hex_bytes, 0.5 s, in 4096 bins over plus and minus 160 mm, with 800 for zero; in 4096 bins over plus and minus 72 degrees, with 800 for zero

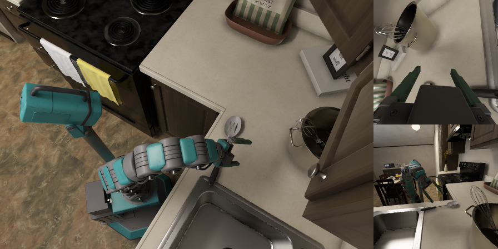R 194 906 299, 72 66 20, -40 64 -65, 79. Camera 1961, 0 91 41, 100 0 0

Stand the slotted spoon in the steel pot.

769B0D7437AB688BE601B
